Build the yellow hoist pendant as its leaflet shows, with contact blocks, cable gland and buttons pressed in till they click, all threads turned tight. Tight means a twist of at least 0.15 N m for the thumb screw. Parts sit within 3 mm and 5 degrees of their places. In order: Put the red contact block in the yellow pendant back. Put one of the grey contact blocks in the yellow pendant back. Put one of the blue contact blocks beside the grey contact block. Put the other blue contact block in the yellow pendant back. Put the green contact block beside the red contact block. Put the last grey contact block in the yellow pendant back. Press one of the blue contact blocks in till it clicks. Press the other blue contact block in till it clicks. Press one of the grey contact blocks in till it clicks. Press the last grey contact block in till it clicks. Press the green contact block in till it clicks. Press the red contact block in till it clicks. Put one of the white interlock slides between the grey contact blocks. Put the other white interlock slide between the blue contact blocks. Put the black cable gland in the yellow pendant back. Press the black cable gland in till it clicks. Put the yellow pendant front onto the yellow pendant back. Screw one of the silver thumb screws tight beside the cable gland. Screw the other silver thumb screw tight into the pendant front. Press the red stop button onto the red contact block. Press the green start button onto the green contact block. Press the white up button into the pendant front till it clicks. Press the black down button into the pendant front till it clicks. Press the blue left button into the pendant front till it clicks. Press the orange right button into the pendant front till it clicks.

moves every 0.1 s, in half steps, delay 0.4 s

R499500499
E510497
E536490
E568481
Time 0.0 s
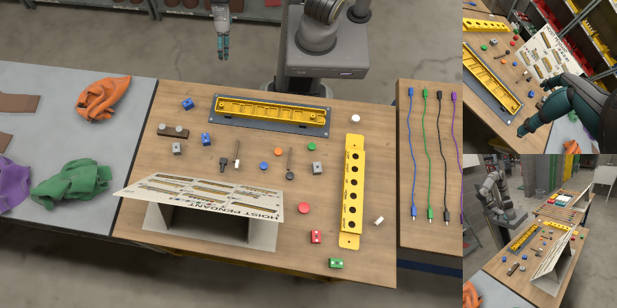C567 R484697417500600500492500400081t513490603i518589604m503590605e557640465

E593474
E599473
E582477
E551486
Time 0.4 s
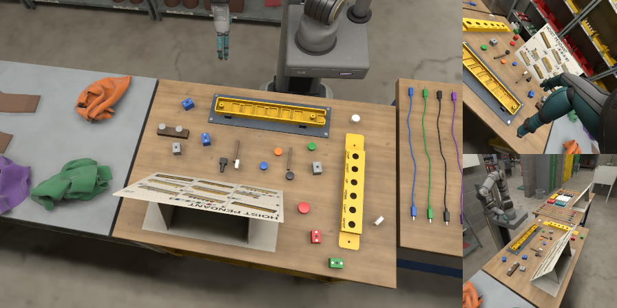C567 R484697417500600500492500400081t513490603i518589604m503590605e557640465

hold
hold
hold
hold
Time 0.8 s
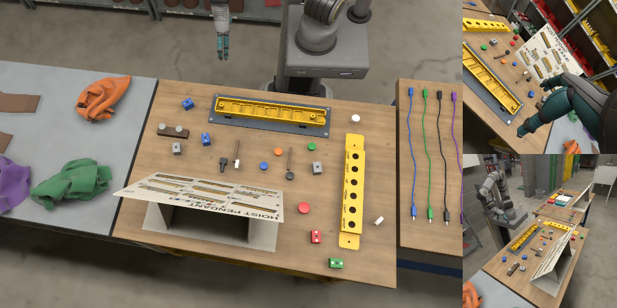C567 R484697417500600500492500400081t513490603i518589604m503590605e557640465

hold
hold
hold
hold
Ri501500500m501500500
Ri502500500
Rm502500500
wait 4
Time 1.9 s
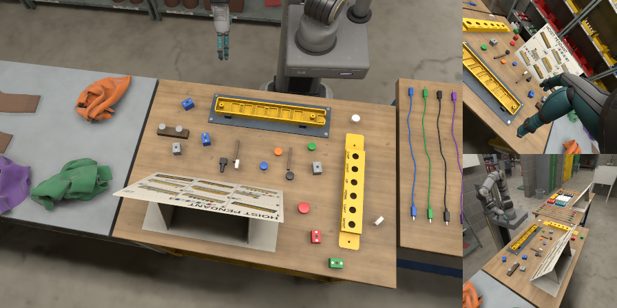C567 R484697417500600500492500400081t513490603i519589604m504590605e557640465

R499498498
R499486498e500486500
R499468498e500468500
R499452498e500452500
R499446498e500446500
R499452498e500450500
R499466498e500464500
hold
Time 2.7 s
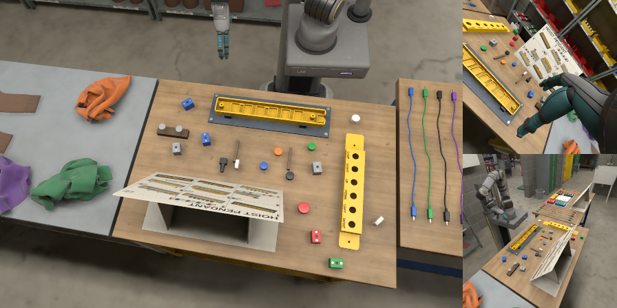C567 R484695417500600500492500400081t513490603i520589604m505590605e557638465

hold
hold
hold
B500496494
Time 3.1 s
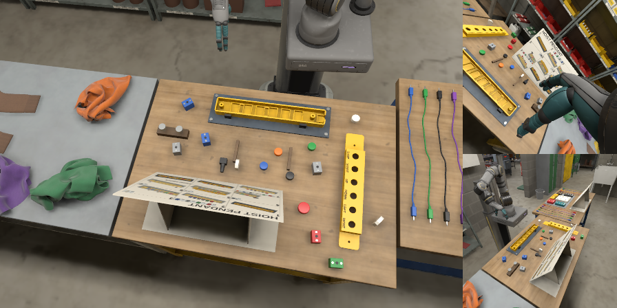C567 R484686417500600500492500400081t513490603i520589604m505590605e557629465

B499487481
R498502499 B498478469
B498477468
B500485480
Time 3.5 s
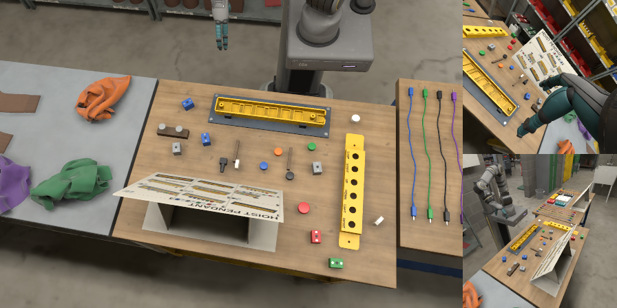C567 R483686417500600500492500400081t513490603i520589604m505590605e557629465

B506495493
B519500499
B534501500
B547501500
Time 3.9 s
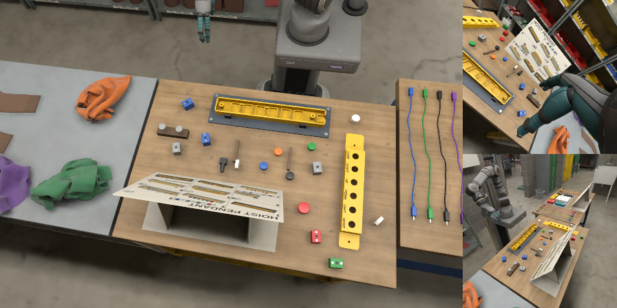C567 R471686425500600500484500401081t513490603i520589604m505590605e549629466

B553500500
B553500500
B546500500
B533500500
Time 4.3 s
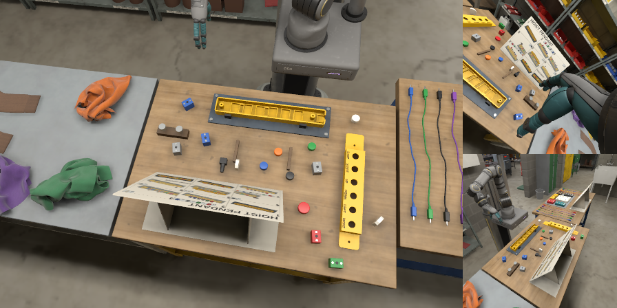C567 R469686416500600500483500401081t513490603i520589604m505590605e547629459

B516500500
hold
hold
hold
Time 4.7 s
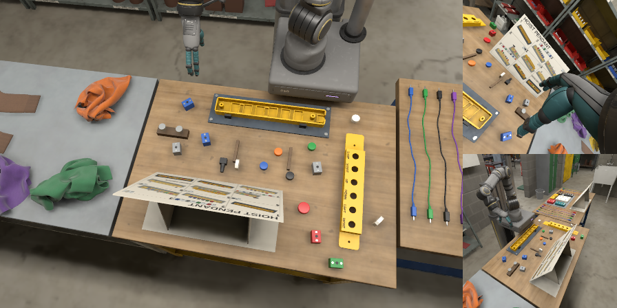C567 R465686395500600500483500401081t513490603i520589604m505590605e543629438

R499500496
hold
hold
R522498473500498500500t500501500i500496501m500498500
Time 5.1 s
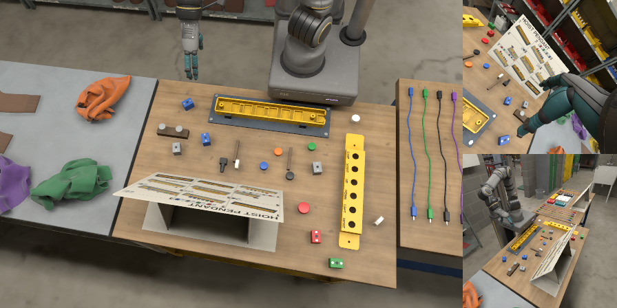C567 R465686393500600500483500401081t513490603i520589604m505590605e542629434

R548498445500496500500t500507501i500490501m500493500
R578496415500492500500t500511501i500486501m500488500
R597496396500490500500t500515501i500488500m500488500
R606502386500490500500t500513500i500489500m500488500
R611512382500490500500t500511500i500496500m500489500
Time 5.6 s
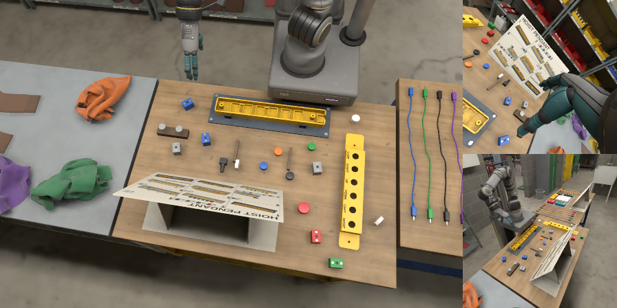C567 R466686392500600500483500401081t513490603i520588605m505589605e543629435

R610530385500490500500t500505500i500496500m500495500
R608546387500490500500t500501500i501500500
R603560391499492498500t500510499i500494499m500497499
R602570392499492498500t500501500i500498500m500498500
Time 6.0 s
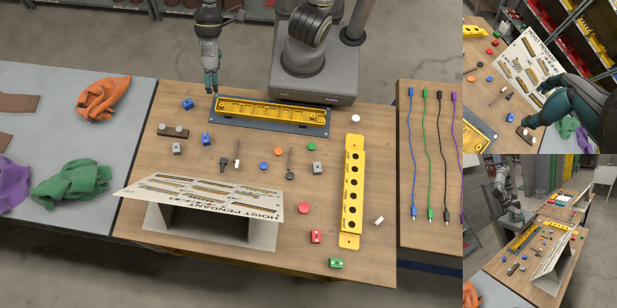C567 R480686376500600500488500401058t513504605i520573605m505576605e548630440

R598580395t500511499i499495500m500494499
R595586396498494501500t500497500i500501500m500499500
R591590398
R589592398498494501500
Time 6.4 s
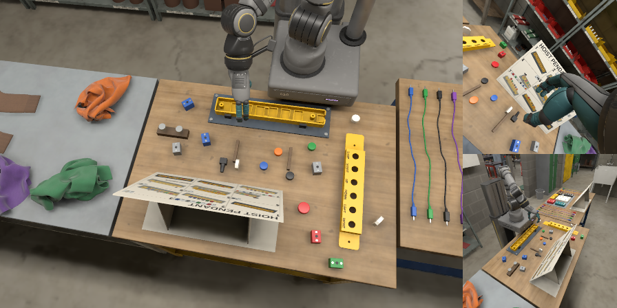C567 R499692357499600501493501400047t513510604i520569605m505570605e549630440

R588594396
R586596395
R585594393497498499500
R585592391
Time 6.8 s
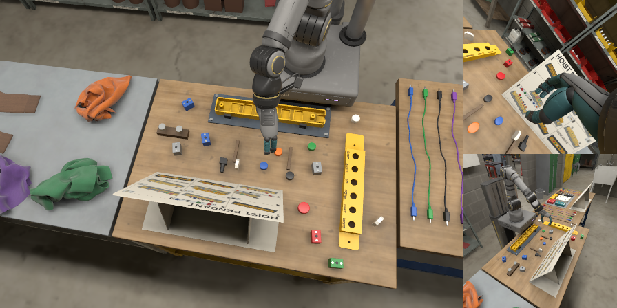C567 R515706340499600501497501400041t513514604i520567605m505567605e545629430

R583588388
R582584384
R580576378
R578566373498504501500
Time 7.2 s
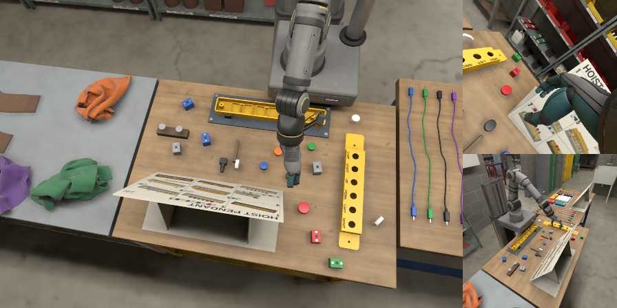C567 R530722322499600501499501400044t513511604i520568605m505568605e540631412

R574548363498506501500
R569534359498508501500
R559530360498508501500
R547536375498508501500
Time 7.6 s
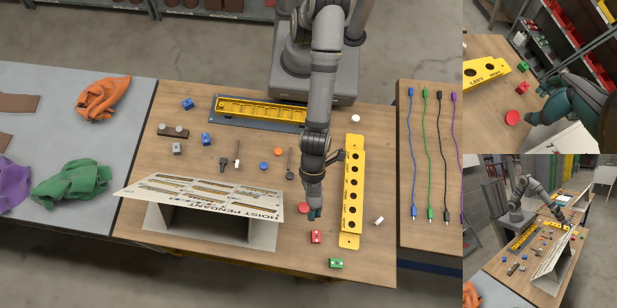C567 R544736303500600501499501400044t513511604i520568605m505568605e545641391

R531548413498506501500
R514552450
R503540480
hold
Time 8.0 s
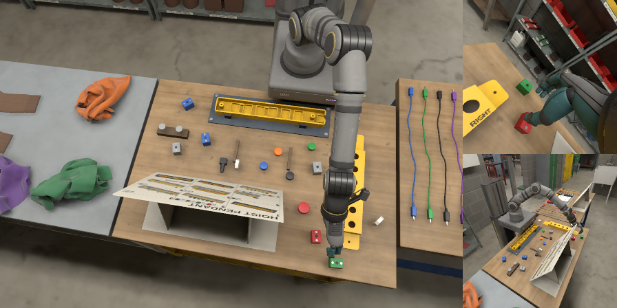C567 R556743280501600501495501400044t513511604i520568605m505568605e557659375

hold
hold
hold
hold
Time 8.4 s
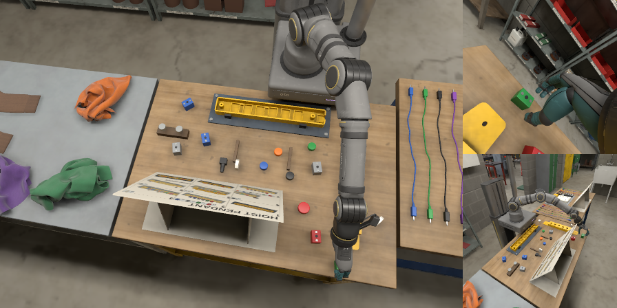C567 R560751268500600501492501400044t513511604i520568605m505568605e559675367

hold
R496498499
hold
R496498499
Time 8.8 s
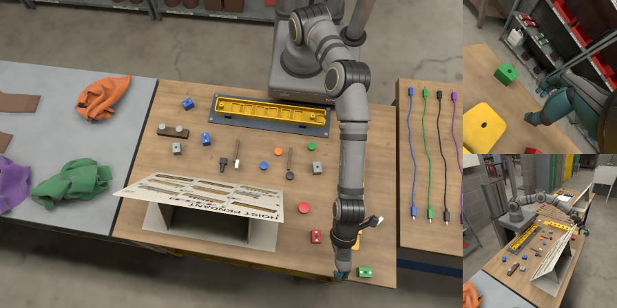C567 R560752268500600500492500400044t513511604i520568605m505568605e559676367

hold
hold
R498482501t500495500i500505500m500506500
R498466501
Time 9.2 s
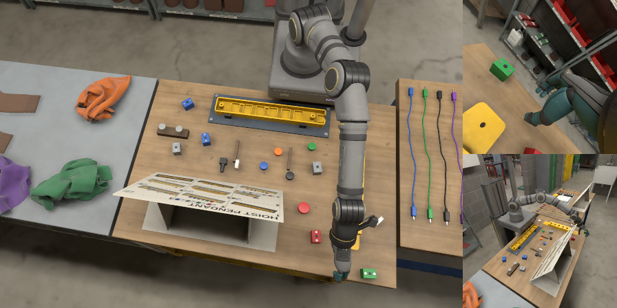C567 R560752268500600500492500400044t513511604i520568605m505568605e559676367

R498448501t500495500
R499434503
R498402501
R498370501
R498348501
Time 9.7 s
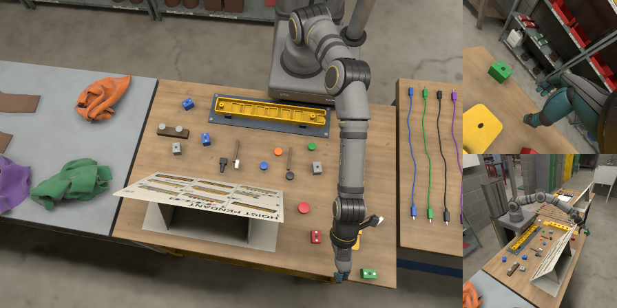C567 R560748268500600500492500400052t513507604i520572605m505572605e559674368

R498346501
R498362501
R498388501
R498428501
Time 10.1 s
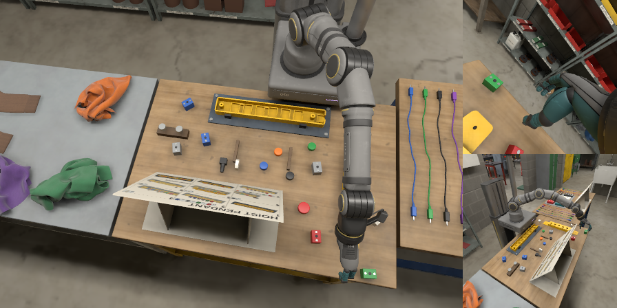C567 R560731268500600500492500400055t513506604i520573605m505573605e558668370

hold
hold
hold
hold
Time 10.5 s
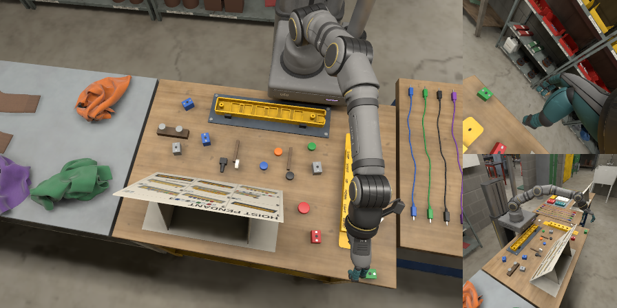C567 R560709268500600500492500400055t513506604i520573605m505573605e557662373

hold
hold
R500500500
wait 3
B499500500
B490500500
R499498503 B475499500
B461499500
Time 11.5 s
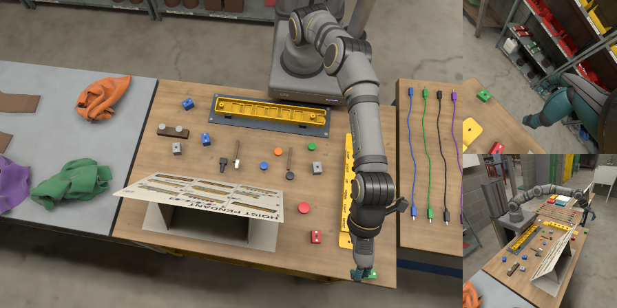C567 R560707268500600500492500400055t513506604i520573605m505573605e556662373

B456499500
B460499500
B474499501
hold
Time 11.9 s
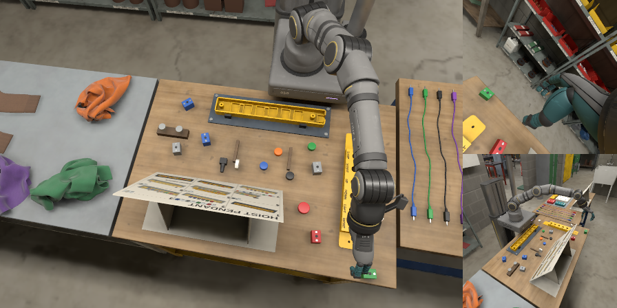C567 R560708271500600501492501400055t513506604i520573605m505573605e557662377

hold
hold
hold
hold
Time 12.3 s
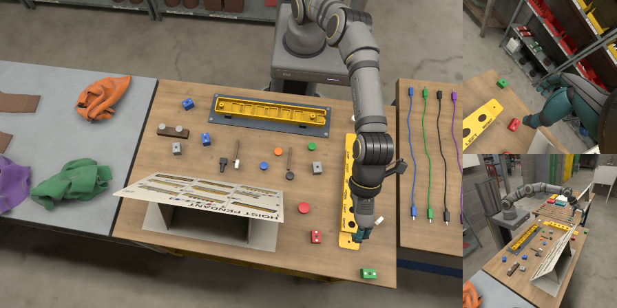C567 R563706289500600500492500400055t513506604i520573605m505573605e559662393

hold
hold
R498500501
R498508501e500510500
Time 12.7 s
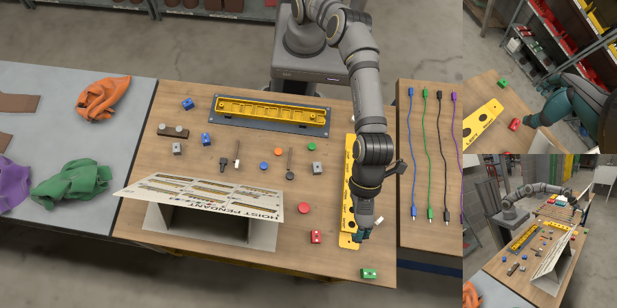C567 R563707288500600500493500400055t513506604i520573605m505573605e559662393

R498520501e500522500
R498536501e500538500
R498550501e500548500
R498562501e500554500
R498566501e502556499
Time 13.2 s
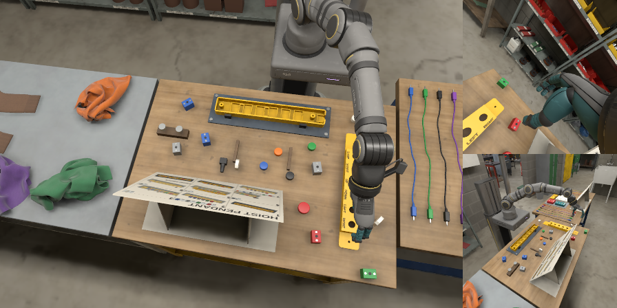C567 R563708288500600500493500400055t513506604i520573605m505573605e559662393

R498560501e502554499
R500552500e500552500
R500550500e500550500
R498548501e500550500
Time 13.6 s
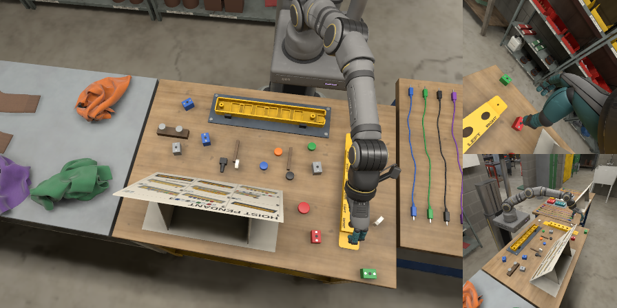C567 R563717288500600500493500400055t513506604i520573605m505573605e559669393

R498548501e500552500
R498550501e500552500
R498550501e500552500
R498552501e500552500
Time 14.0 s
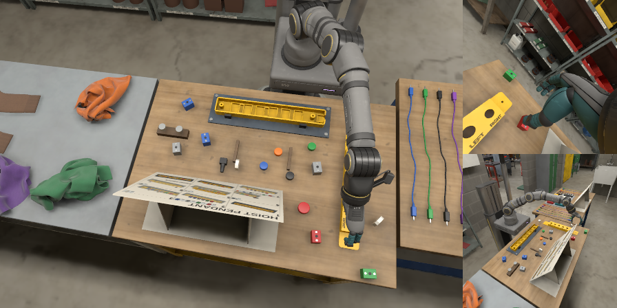C567 R563726288500600500493500400055t513506604i520573605m505573605e560678393

R498552501e500552500
R498550501e500552500
R498548501e500552500
R498546501e500552500
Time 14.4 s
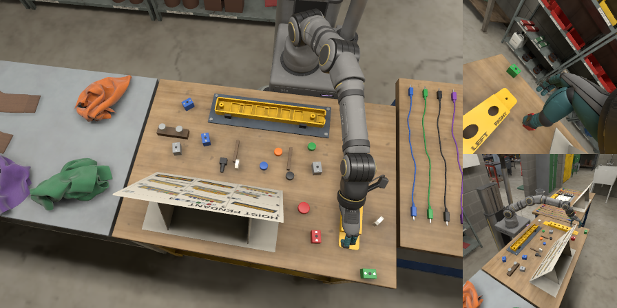C567 R563735288500600500493500400055t513506604i520573605m505573605e560687393

R500538500e498552501
R500526500e498540501
hold
R498504501
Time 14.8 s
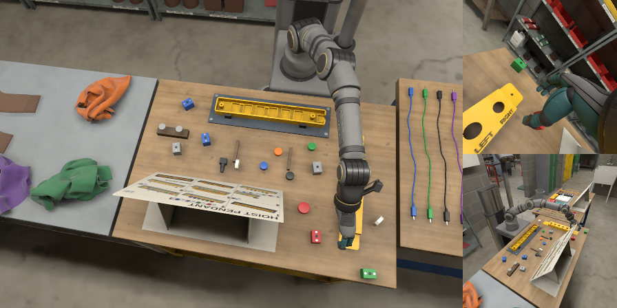C567 R563744288500600500493500400055t513506604i520573605m505573605e560696393

hold
hold
R474492499500498500500
R449484495500496500500
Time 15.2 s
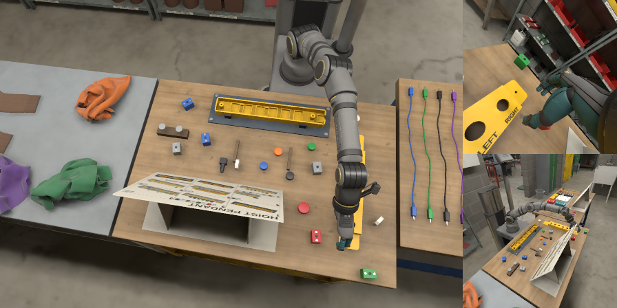C567 R563748288500600500493500400055t513506604i520573605m505573605e559703393

R418488491500496500500
R409504490500494500500
R427526492
R456538496
R481532500
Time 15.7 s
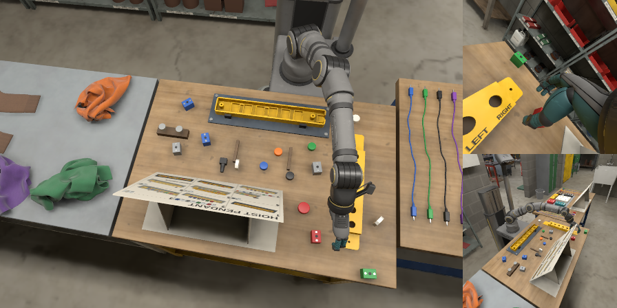C567 R558746288500600500494500400055t513506604i520573605m505573605e558703393

R494518500
hold
hold
hold
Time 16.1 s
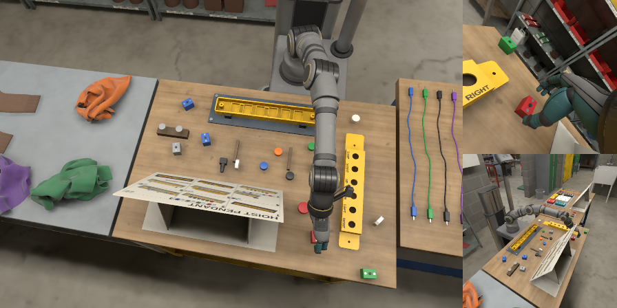C567 R547750287500600500496500400055t513506604i520573605m505573605e551705391

hold
R500506500t500506500i500494500m500495500
R502514499500498500500
R503520501t500506500
R501520502t500505500i500495500m500495500
Rt500504500i500495500
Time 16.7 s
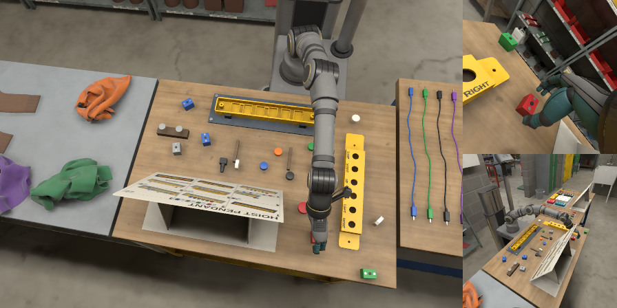C567 R547752287500600500496500400055t513506604i520573605m505573605e551705391

R500506500t500504500i500495500m500496500
Rt500504500i500495500m500496500
Rt500504500i500495500m500496500
Ri500501500m500496500
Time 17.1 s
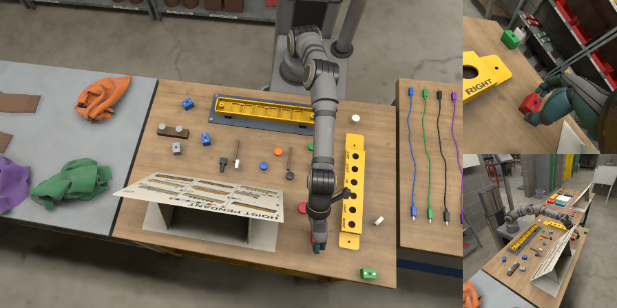C567 R547755287500600500497500400043t513512604i520567605m505568605e551705391

Rt500499500i500501500m500496500
Rt500501500i500499500m500501500
Rt501510498i500494499m500497499
Rt502520496i499490498m500493498
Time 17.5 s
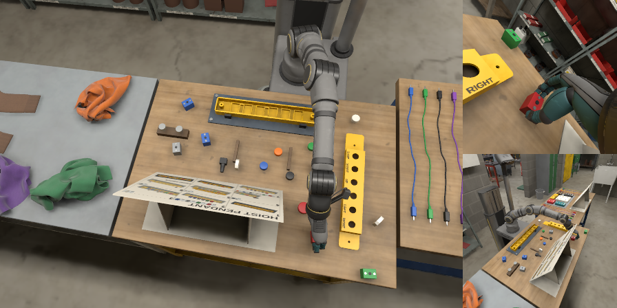C567 R547756287500600500497500400034t513515604i520561605m505563605e551705391

Rt502525493i499487497m500489497
hold
Rt502524493i498486497m499488496
hold
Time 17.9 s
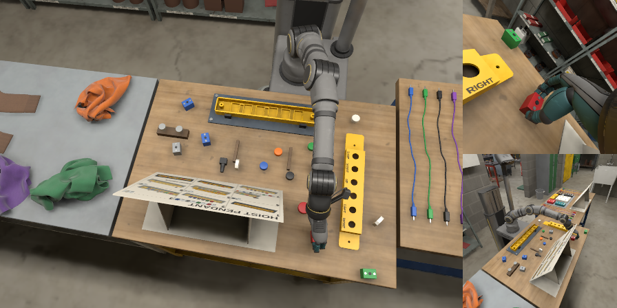C567 R547756287500600500497500400034t513515604i520561605m505562605e551705391

hold
R499474504
R505448513
R519430542500504500500
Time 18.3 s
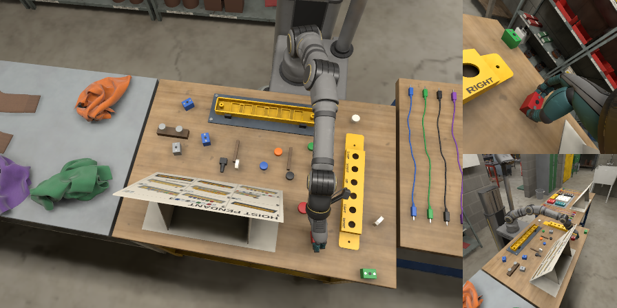C567 R547756287500600500497500400030t513518604i520561605m506561605e551705391

R534432573500506500500
R549452602500508500500
R553474615500510500500
R553492613500510500500
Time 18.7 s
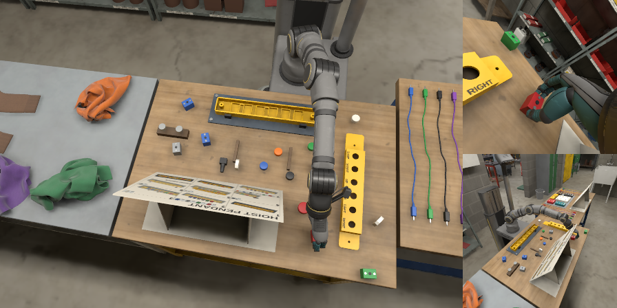C567 R548752287500600500497500400030t513517604i520560605m505561605e551704392

R546500600502508499500
R530502568
R515502535502502499500
hold
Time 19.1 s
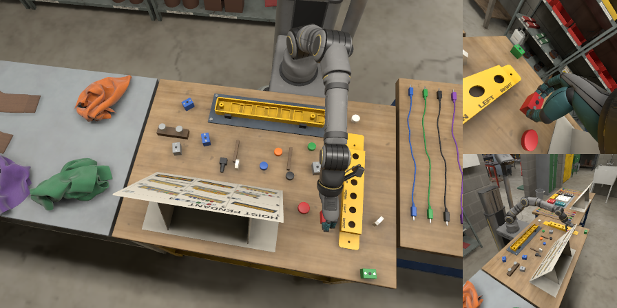C567 R555744301500600500493500400030t513517604i520560605m505561605e557687406

hold
hold
hold
B495495500
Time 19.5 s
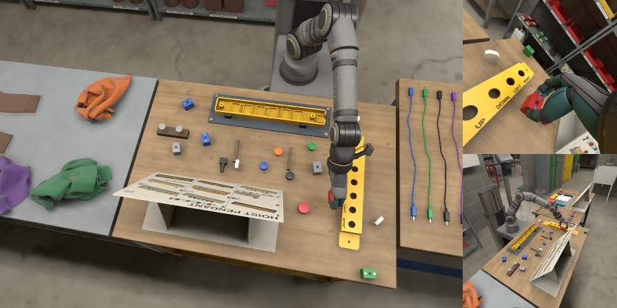C567 R561744315500600500489500401030t513517604i520560605m505561605e560679417

B486486500
B477476501
B469468501
B463461501
B458457500
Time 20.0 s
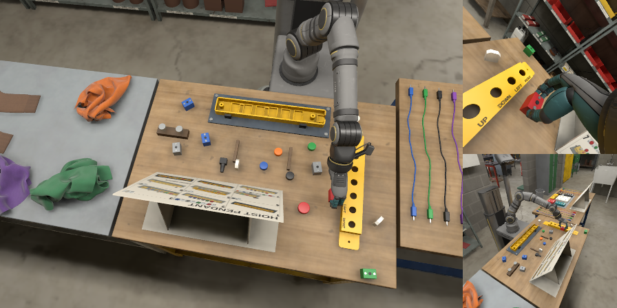C567 R561744315500600500489500401030t513517604i520560605m505561605e559679418

B456455500
B457455501
B460458501
B465464501
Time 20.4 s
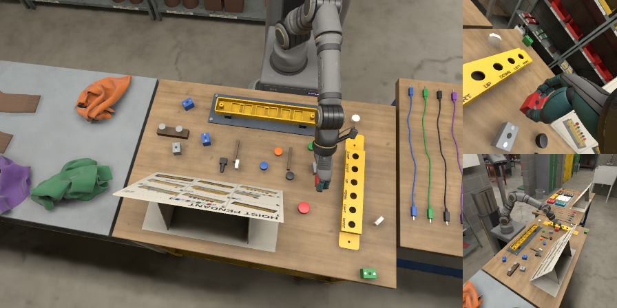C567 R551744330500600500489500401030t513517604i520560605m505561605e549679433

R499500498 B472471501
B481480500
B490490500
hold
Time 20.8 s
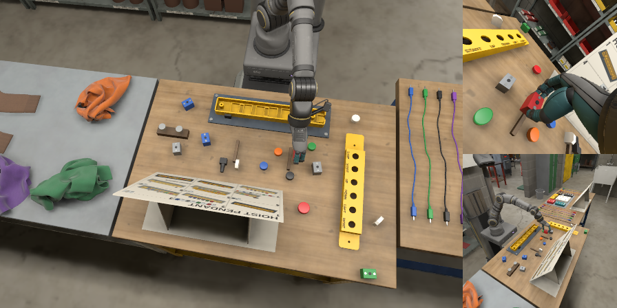C567 R535744351500600500490500401030t513517604i520560605m505561605e534679453

hold
hold
hold
R508480523500502500500t501524493m500489497
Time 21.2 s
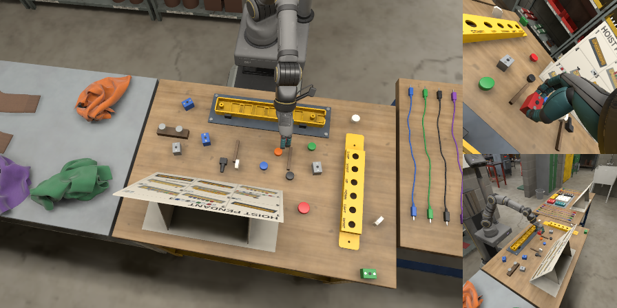C567 R527744361501600500490500401030t513517604i520560605m505561605e526679464

R522466550500504500500
R542464591500508500500
R555480621500512500500
R559510628500512500500
